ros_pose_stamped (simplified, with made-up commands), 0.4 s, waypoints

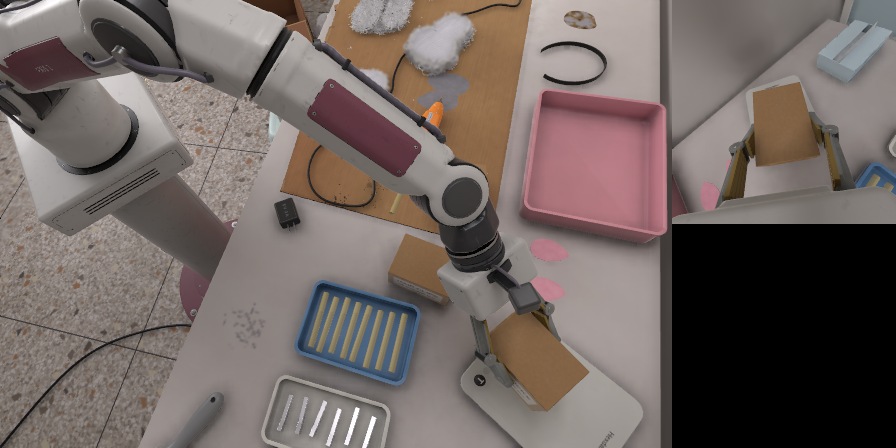R 405 -729 121, 4 -69 -73, -100 -6 0, 77. Camera 213 -686 721, 13 41 -90, 83 -54 -13
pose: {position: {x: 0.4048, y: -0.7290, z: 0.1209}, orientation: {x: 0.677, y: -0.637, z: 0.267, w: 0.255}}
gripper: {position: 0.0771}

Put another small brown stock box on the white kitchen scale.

pose: {position: {x: 0.4423, y: -0.7765, z: 0.0839}, orientation: {x: 0.705, y: -0.603, z: 0.283, w: 0.244}}
gripper: {position: 0.0733}
